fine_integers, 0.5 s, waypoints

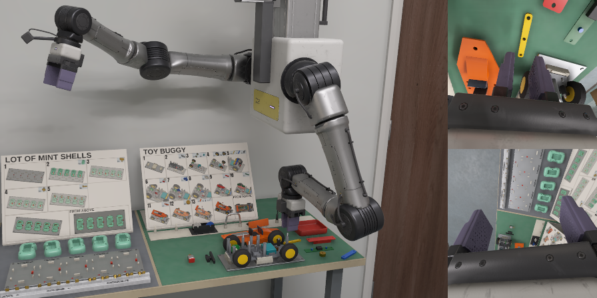R 703 20 1334, 29 11 -95, 34 -94 0, 94. L -3 34 847, 0 0 -100, -12 99 0, 23. Base. Camera 659 1392 1496, -29 -92 -25, -96 29 2
70340,2010,133359,-30021,-5332,-4738,9400,-339,3430,84679,-1899,31334,-21,2277,0,0,0

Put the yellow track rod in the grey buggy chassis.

70340,2010,133357,-30021,-5331,-4737,9400,-1555,3361,79490,-1898,31325,-21,2047,4,2,0
